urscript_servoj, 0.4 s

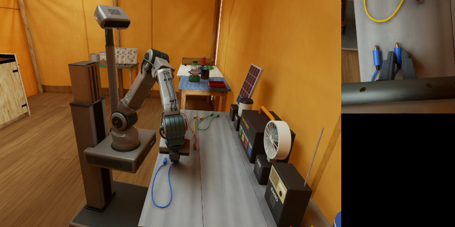R joints 11 29 -44 103 32 85 -165, 398 -236 24, -8 47 -88, 99 14 -1, 11. Torso joints 332. Base. Camera 549 -934 511, -22 90 -37, 97 25 2
servoj([0.1879, 0.5147, -0.7612, 1.7894, 0.5535, 1.4796, -2.8720])
rq_move(228)
set_torso([0.332])
set_base([0.000, 0.000, 0.0000])

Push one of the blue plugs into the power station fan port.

servoj([0.1418, 0.4516, -0.7884, 1.7572, 0.6255, 1.5160, -2.6126])
rq_move(255)
set_base([0.000, 0.000, 0.0003])
